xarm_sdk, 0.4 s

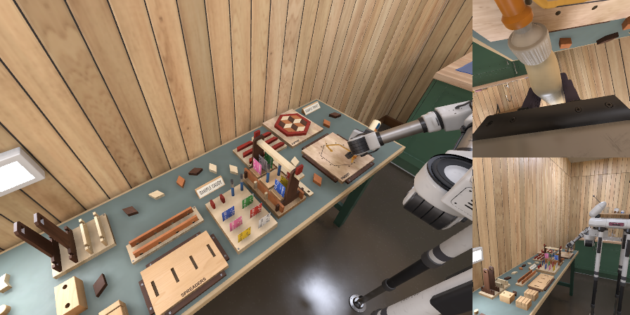R 576 -365 101, 23 -89 -40, 97 23 3, 37. Base. Camera 258 570 809, 58 -37 -72, -57 -82 -4
arm.set_servo_cartesian([576.3, -365.4, 101.3, 175.3, 66.4, 99.2])
arm.set_gripper_position(283)
base.move(0.0, 0.0, 0.0)

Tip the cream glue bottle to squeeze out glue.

arm.set_servo_cartesian([608.5, -313.0, 101.3, 175.2, 66.4, 99.0])
arm.set_gripper_position(238)
base.move(-0.1, 0.1, 0.0)
